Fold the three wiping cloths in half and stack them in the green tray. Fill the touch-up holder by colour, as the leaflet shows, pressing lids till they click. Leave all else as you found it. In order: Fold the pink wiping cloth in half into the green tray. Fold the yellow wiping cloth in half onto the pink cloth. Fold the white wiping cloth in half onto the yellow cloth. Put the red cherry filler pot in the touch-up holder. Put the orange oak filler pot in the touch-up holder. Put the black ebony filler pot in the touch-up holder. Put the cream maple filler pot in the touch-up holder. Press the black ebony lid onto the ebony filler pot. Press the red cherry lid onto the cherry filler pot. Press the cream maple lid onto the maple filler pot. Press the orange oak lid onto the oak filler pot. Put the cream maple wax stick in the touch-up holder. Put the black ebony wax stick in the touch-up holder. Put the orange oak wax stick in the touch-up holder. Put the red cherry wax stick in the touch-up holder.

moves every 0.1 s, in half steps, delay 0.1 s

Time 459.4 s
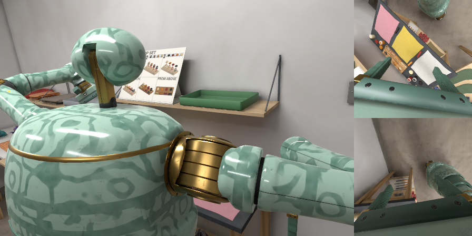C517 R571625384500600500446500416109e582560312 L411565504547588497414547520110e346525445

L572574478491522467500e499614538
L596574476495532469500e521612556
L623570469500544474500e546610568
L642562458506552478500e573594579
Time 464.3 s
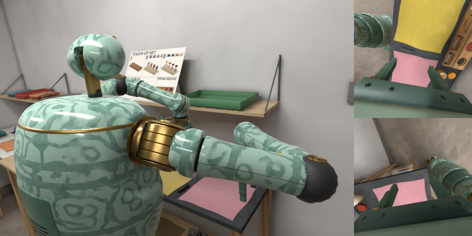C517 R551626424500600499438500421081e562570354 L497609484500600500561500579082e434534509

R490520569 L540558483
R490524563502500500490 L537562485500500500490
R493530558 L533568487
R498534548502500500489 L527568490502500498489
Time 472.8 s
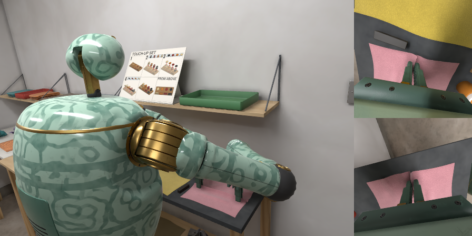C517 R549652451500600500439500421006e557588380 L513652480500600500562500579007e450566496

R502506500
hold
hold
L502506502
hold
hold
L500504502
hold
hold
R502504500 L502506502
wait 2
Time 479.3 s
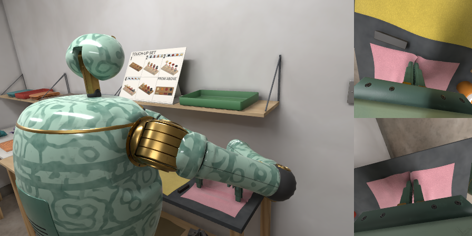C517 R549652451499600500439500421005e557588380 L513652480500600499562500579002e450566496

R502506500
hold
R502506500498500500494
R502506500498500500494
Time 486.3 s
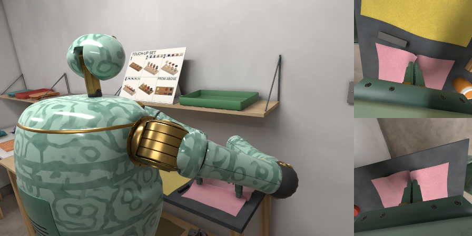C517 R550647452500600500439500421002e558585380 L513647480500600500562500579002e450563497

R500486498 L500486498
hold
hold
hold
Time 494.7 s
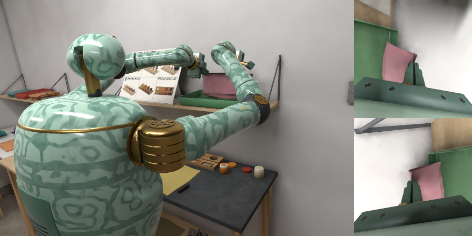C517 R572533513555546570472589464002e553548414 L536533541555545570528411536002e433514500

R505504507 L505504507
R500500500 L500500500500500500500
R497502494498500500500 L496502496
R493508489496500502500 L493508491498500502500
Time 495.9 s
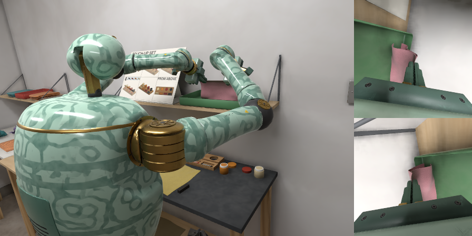C517 R568541507551555566466583457002e554551412 L531541535552555566534416543002e431514501

R484518478489502509500 L484518478489500509500
R484518480489500511500 L484520480489500509500
R484518480487498511500 L483520482487500509500
R484518480487500509500 L486520481487500511500
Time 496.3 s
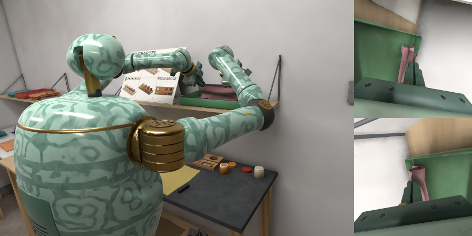C517 R565545503548563561461577451002e555551411 L528545531548563561539422549002e430513502

R483520482487500509500 L486520481487500511500
R485520483487500509500 L485522483489500509500
R485520483487500511500 L485520483489500509500
R485520483487500511500 L485520483487500509500
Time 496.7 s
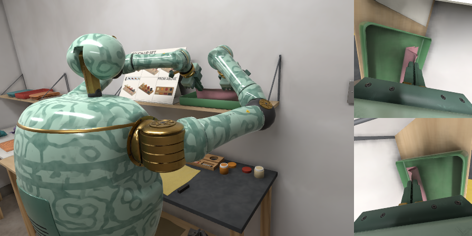C517 R562550499543571555456570444002e555551410 L525550527543571555544430556002e430513502

R487520485489500509500 L485520483487500511500
R487520485489500509500 L487522485487500511500
R485522485487500511500 L487520485487498509500
R487520485487500511500 L487520485489498509500
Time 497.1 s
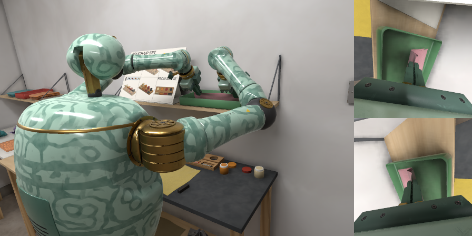C517 R559554496538579549451562438002e555550410 L523554524538579548549439562002e430514502

R487522485489500509500 L487522485489500509500
R487522485491500507500e502508496 L487524485491500507500
R489518487493500505500e500512502 L491518489493500505500
R493512491496500504500e500506502 L493512493496500504500
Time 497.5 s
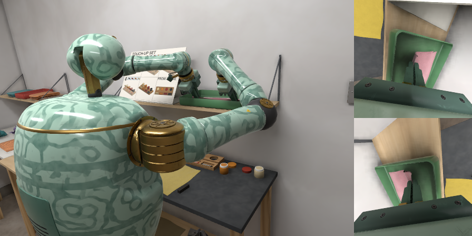C517 R557559493533584543448554434002e555550409 L520559521533584543552446566002e430515503

Re500500500 L496506496
hold
hold
hold
R500492496 L498490496
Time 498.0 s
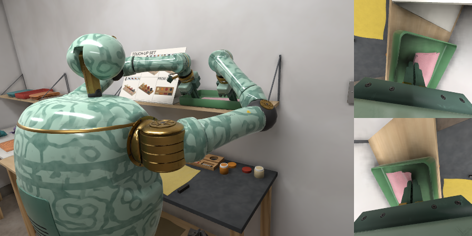C517 R556560492532585541447553433002e556551409 L520560520532585542552447567002e430516503

R499482494502500498500 L499482492502500498500
R497470488507500495500 L497472488507500495500
R495464486509500493500 L495464486509500493500e489472489
R495462486509500493500 L495460486509500493500
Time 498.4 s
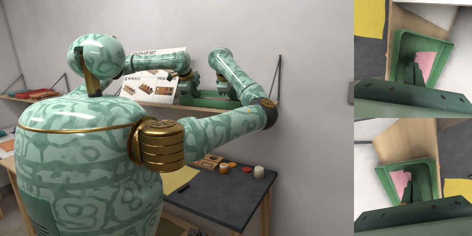C517 R556557491534584543448555434002e556550408 L520557519534583544552445566002e429514503

R495460486509500493500 L495460486508500495500
R493460487511500493500 L493460487511500493500
R491460489511500491500 L491458487513500489500
R491458489513500489500 L491458487513500489500
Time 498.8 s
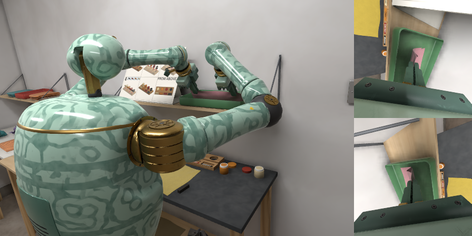C517 R555549488538578549451562439002e558546405 L519549516538578549549438561002e426508500

R491458489515500487500 L491460489513500489500
R491460489515500487500 L491460489515500489500
R491458489513500489500 L491460489515500489500
R491458487515500489500 L491458489515500487500
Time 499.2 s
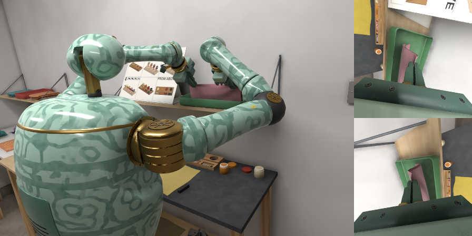C517 R553541486544569557457572445002e558544403 L517541514544569557543428555002e422503499

R491460487515500487500 L491460489515500487500
R493468491511500491500 L493470489511500491500
R496478496507502495500 L495478493508500495500
R498490498504500496500
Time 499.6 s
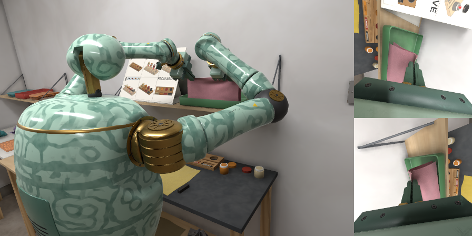C517 R552533484549560563463580453002e559542401 L515533512549560563537420547002e419500497

hold
L500498500
hold
R500504500 L500504500
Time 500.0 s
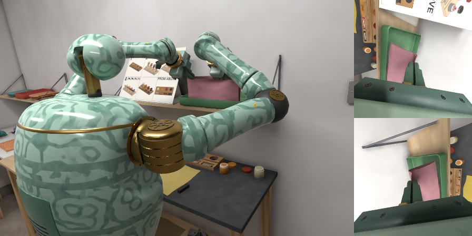C517 R551532484550558564464581454002e559542401 L515531512550558565536419545002e418499497

R500510502 L500512500
R502518504 L502518502
R505522507498500502500 L505520507498500500500
R509520511 L509520513498500502500
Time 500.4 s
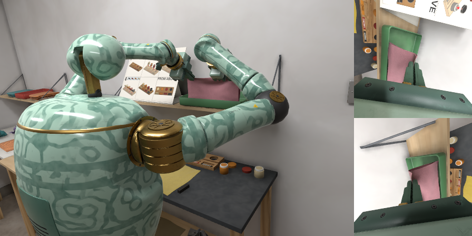C517 R552534484550558564464581454002e559543401 L515534512550558565536419545002e419500497

R513518515498500502500e497516510 L511518517498500502500
R513516515496500502500e495518516 L513516517496500502500
R513516515496500504500 L513516517496500504500
R513514517496500504500 L513514515496500504500
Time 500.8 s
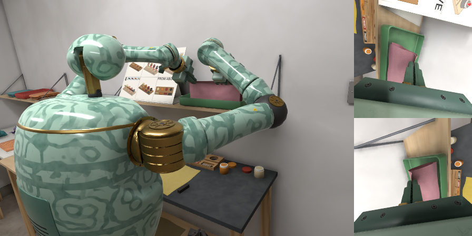C517 R554538487549561563463579452002e559547403 L518538515549560563537420547002e421503499

R513514517496500504500 L513514515496500504500
R513514515496500504500 L513514517496500504500
R513514515496500504500 L513514517496500504500
R513516515496500504500 L513514515494500503500
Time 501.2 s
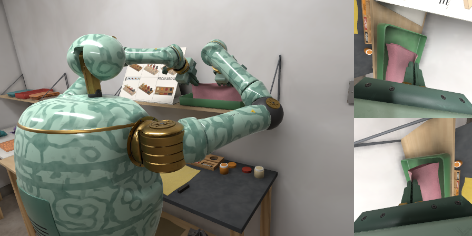C517 R557541491547564560460577449002e558549405 L521541519547564561540423550002e424506500

R513516515496500504500 L513514515494500503500
R511516515494500503500 L511516515496500504500
R511518515494500503500 L511516515496500504500
R511518515496500504500 L511518515496500504500
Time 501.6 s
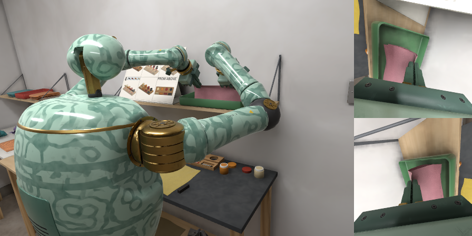C517 R560545495545568558458573446002e557550408 L523545523545568558542427553002e427509501

R511518513495500506500 L511516513496500504500
R511518513495500506500 L511518513496500504500
R511518513496500504500 L511518515494500503500
R511518515496500504500 L511518515494500503500
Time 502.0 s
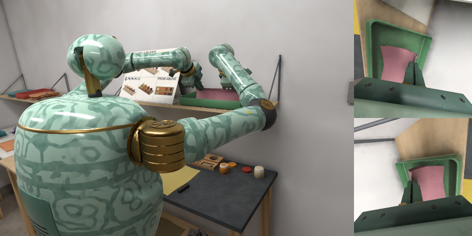C517 R562549498543572555456569443002e555551410 L526549526543571556544430556002e431513501

R511518515496500504500 L511516515496500504500
R511518513496500504500 L511516515498500504500
R511518513496500504500 L511518513496500504500
R511518513496500504500 L511518513496500504500e516514495
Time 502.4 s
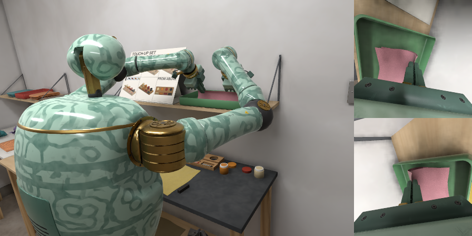C517 R565553501541575552454566441002e554552412 L529553529541575553546433559002e434517501

R511518513496500502500 L511518515496500504500e517512493
R511518513498500502500 L511518513
R509520511498500502500 L509518511
R507516509 L507514509500500500500
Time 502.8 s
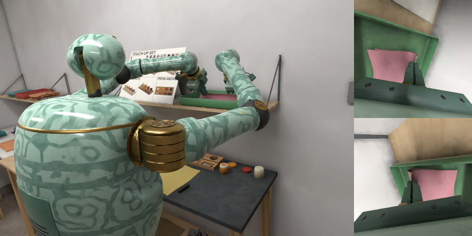C517 R568557504539577550452564439002e552552415 L531557532539577550548436561002e438520500

R505508507 L503508506
R502502502
L500500500
hold
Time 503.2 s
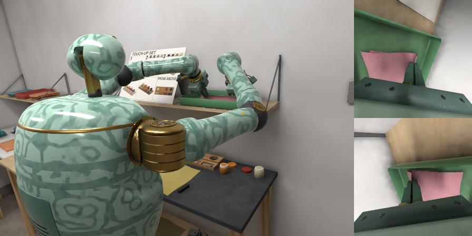C517 R569559506539578550452563439002e551553416 L532559534539577550548436561002e439522500

hold
R498498498500500500516 L498500500498500500516
R498498498
hold
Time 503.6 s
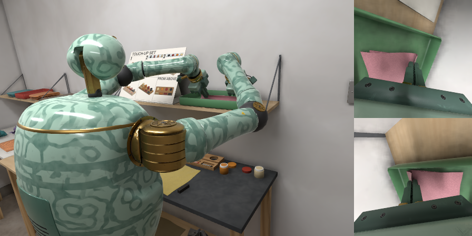C517 R569559506539578550452563439010e551553416 L532559534539577550548437561005e439522500

hold
R500500500
R504500504 L504498502502500500500
R507498511 L507498509
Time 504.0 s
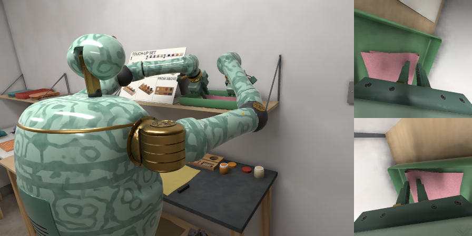C517 R569560506539578550452563439018e551553416 L532559534539578550548437561018e439522500

R513498515502500498500 L513498515502500498500
R514498519504500496500 L516496522504500496500
R514494519504500496500 L514492519504500496500
R513486515504500496500 L511486515504500496500
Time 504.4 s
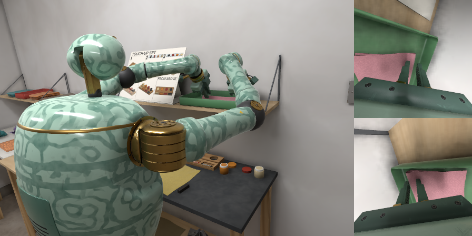C517 R572559510540576551453565440018e550553418 L535559538540576551547435560018e442524499

R507478509 L507478509
R500474502502500498500 L502472500502500498500
R498470498504500496500 L498468498504500498500
R498468498 L496470498504500498500
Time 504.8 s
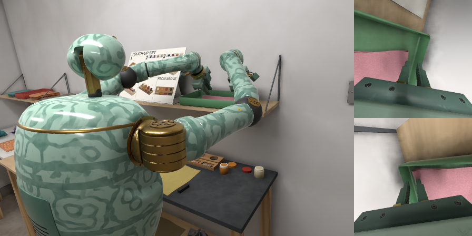C517 R573555512541575553454567441018e549550419 L537554539541574553546433559018e444524497

R495470493502500498500 L494472495502500496500
R491472491502500498500 L493472491502500496500
R489476487504500496500 L489476487504500496500
R487478483 L488478481
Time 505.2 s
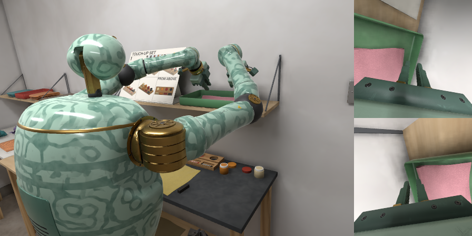C517 R572549510542573554455569443018e549548419 L536549538542572555544431557018e442521497

R486482481502502498500 L486480481502500498500
R484482480502502498500 L484484480502500498500e480474502
R484486478502500498500 L482488480
R484488478502500498500 L484490478502500498500
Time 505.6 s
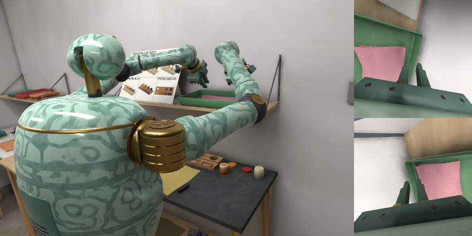C517 R569545506544571555456571445018e551548416 L533545534544570556543429555018e438517498

R487492483 L488492481
R491494489 L491494489
L494496495
hold
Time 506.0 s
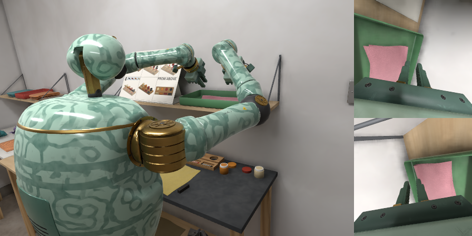C517 R567544503544570556457571445018e552548414 L530544531544569557543428555018e434514499

hold
hold
hold
R489492485502500498500 L489494485
R477486470 L479490468502500498500
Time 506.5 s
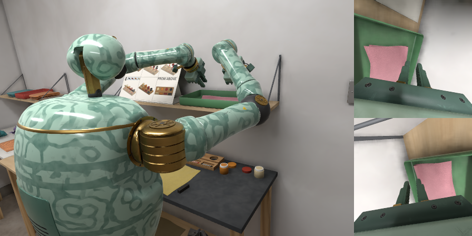C517 R567544503544570556456571445018e552548414 L530544531544570557543428555018e434513499

R462482450502500498500 L462484450
R451482439504500498500 L451482439502500498500
R446484435504500496500 L444486435504500498500
R442490435 L442492435504500498500
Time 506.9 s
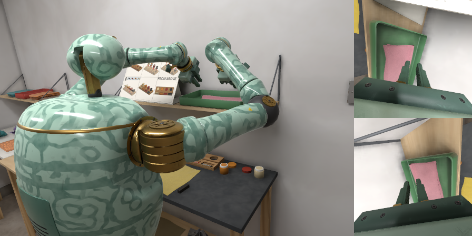C517 R560541494545568558458573447018e556548408 L523541522545568558542427553018e427508500

R439498438502500498500 L441500439502500498500
R437506442 L439508440e455464488
R436522448 L436522446e459470490
R438536454 L436536452
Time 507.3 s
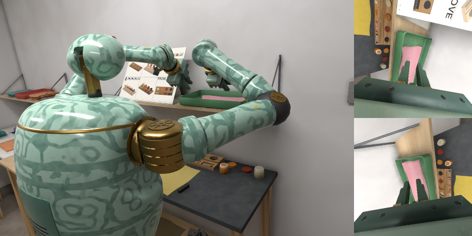C517 R546541480547565560459576449018e560544400 L509541507547565560541424551018e417500498

R439548462 L441550463
R440556471 L442558473
R445564481e497508510 L445564481
R447568491498498502508e494520522 L449568491498500502508
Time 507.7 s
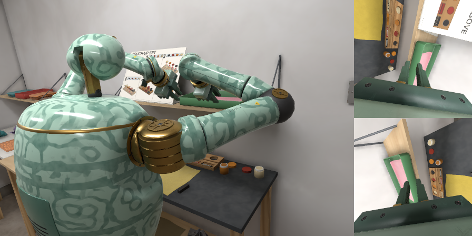C517 R534552472547566559459575449018e561541396 L497552500547565559541424551018e410497499

R450572502492500505500 L454574502493500507500
R451576510487500509506 L455578510487500511506
R453578514487500513500 L457576514485500511500
R455578514487502513506 L456576516487500511506
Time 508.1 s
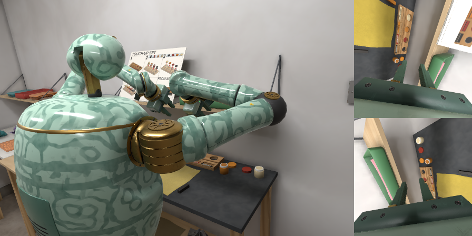C517 R523568473544571555456570444032e559545402 L487568501544571555544430556033e406502504

R457576512487502511500e480536540 L456576516487502511500
R457576514487500511506e478544540 L458578516487502511506
R456578516487500511500e477548538 L458578518487502511500
R458576518487500511506e473548536 L458576518487502511506
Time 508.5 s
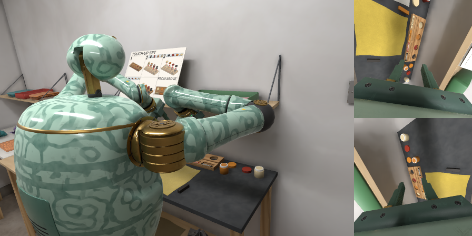C517 R514585476538579547450561439044e555552411 L478585504538579548550439561045e401512511

R460574519487500511500e473550532 L458574518487500511500
R458576518485500513500e471552530 L458574518485500513500
R458576520482502517500e467554529 L458574522480502516500
R458574524478502518500e463552529 L458574526478502518500
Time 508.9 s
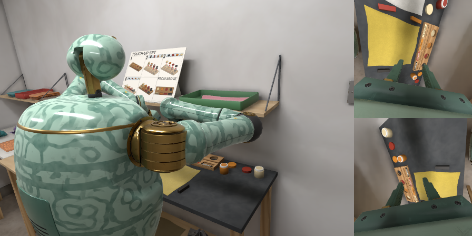C517 R505601480531587538444549433050e549562418 L470601509531587539555450567051e395522517

R458572526478500520500e460552527 L459572529476500520500
R459572529478500522500e458552524 L461572531476500520500
R465574529476502522500e456550522 L467572533476502520500
R467576529476502522500e452550520 L469574531476502520500e491558511
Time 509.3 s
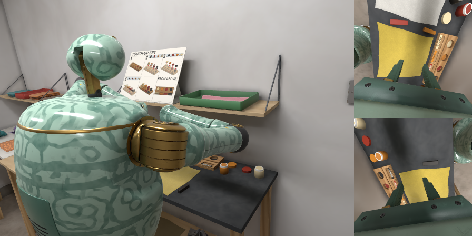C517 R497617486519596522438528427050e540573424 L461616515518596522562471573051e389532520

R474576526480500518500e455548514 L475576530478502518500e501560510
R480578522482500517500e455548510 L480578526480500516500e513552507
R488580523485500515500 L486578525485500515500
R494578522489500513500 L492576523487500513500
